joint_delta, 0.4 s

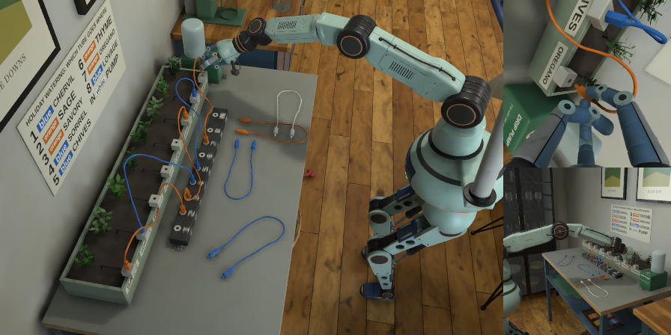R joints 19 61 45 62 29 -71, 833 -190 982, 81 15 -57, 57 5 82, 16, tips 0 26 103, 10 1 144, -11 3 143. Torso joints 275. Base. Camera 417 1136 2072, 11 -63 -77, -98 -18 1

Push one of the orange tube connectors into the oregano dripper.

R502507491502508506485t500500500i486500493m513497493 B500500500
